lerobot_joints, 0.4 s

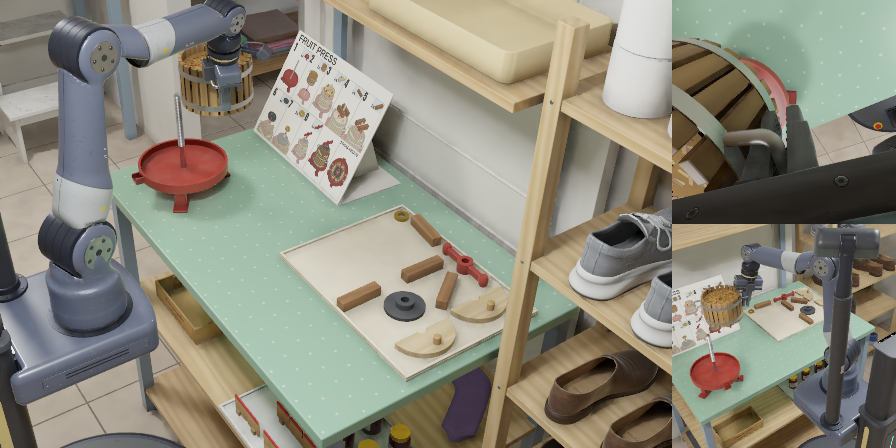R joints -18 18 75 10 80 33, 474 173 1169, 7 20 -98, -27 -94 -21, 8. Torso joints 523. Base. Camera -313 -1351 2093, 47 66 -59, 82 -57 2
{"j1.pos": -17.7, "j2.pos": 17.8, "j3.pos": 74.9, "j4.pos": 10.2, "j5.pos": 80.0, "j6.pos": 32.5, "grip.pos": 7, "t1.pos": 522.7, "forward.pos": 0.0, "left.pos": 0.0, "turn_left.pos": 0.0}

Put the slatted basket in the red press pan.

{"j1.pos": -27.4, "j2.pos": 20.0, "j3.pos": 71.8, "j4.pos": 13.3, "j5.pos": 79.5, "j6.pos": 29.0, "grip.pos": 0, "t1.pos": 523.2, "forward.pos": 0.0, "left.pos": -0.1, "turn_left.pos": 0.0}
